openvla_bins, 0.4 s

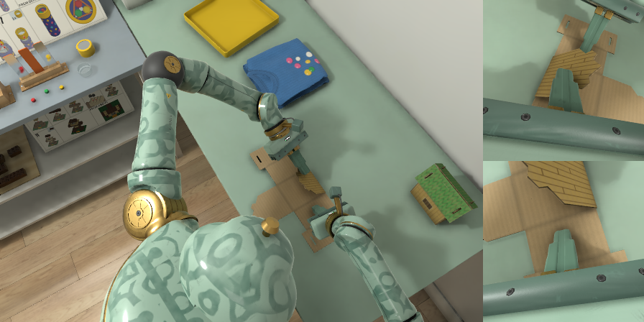R 209 135 1082, -22 -16 96, 91 -40 14, 0. L 174 24 1083, 56 79 24, -76 61 -24, 0. Base. Camera 1058, -5 -44 -90

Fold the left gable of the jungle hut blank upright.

128 128 128 128 128 128 0 112 147 144 128 130 129 0 128 128 128
